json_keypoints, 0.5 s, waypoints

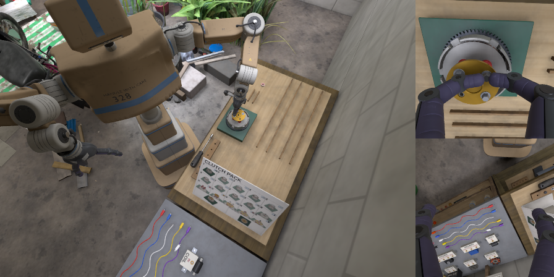R 340 -228 1274, 0 0 -100, 0 100 0, 126, tips 0 -74 146, 0 74 147. L 266 434 957, 0 0 -100, -56 83 0, 4, tips 0 13 130, 0 -8 130. Base. Camera 715 34 1961, -35 16 -92, 49 87 -4
{"right": {"points": [339.7, -227.8, 1394.1, 339.5, -300.8, 1274.1, 339.6, -154.7, 1274.1], "thumb": [0.0, -74.4, 146.1], "index": [0.0, 73.6, 146.7]}, "left": {"points": [265.9, 433.9, 1077.3, 258.8, 443.6, 957.2, 272.4, 423.4, 957.3], "thumb": [0.0, 12.8, 129.7], "index": [0.0, -8.2, 130.4]}, "base": [0.0, 0.0, 0.000]}

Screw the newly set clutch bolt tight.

{"right": {"points": [339.8, -227.7, 1394.0, 339.7, -300.5, 1273.9, 339.8, -154.4, 1274.2]}, "left": {"points": [265.5, 433.3, 1076.5, 271.0, 441.8, 956.5, 259.9, 425.2, 956.5], "thumb": [0.0, 4.7, 125.8], "index": [0.0, 3.7, 123.4]}, "base": [-0.1, 0.1, 0.001]}
